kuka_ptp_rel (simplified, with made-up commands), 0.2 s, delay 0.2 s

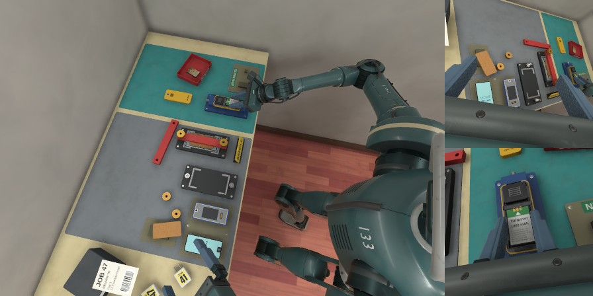R joints 41 64 -52 111 -139 45 38, 554 -287 49, 75 18 -64, 24 -97 0, 33. L joints 41 62 2 131 81 -89 -133, 428 274 308, 73 -36 -58, -17 -92 36, 110. Torso joints 342. Base. Camera 393 187 841, 14 -33 -94, -90 -43 2

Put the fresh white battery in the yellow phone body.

R: PTP_REL {A1 -0.06, A2 0.42, A3 0.22, A4 0.11, A5 0.66, A6 -0.81, A7 -0.31}
R: GRIP(0.0)
L: PTP_REL {A1 -0.11, A2 0.00, A3 0.06, A4 -0.01, A5 -0.01, A6 0.03, A7 -0.04}
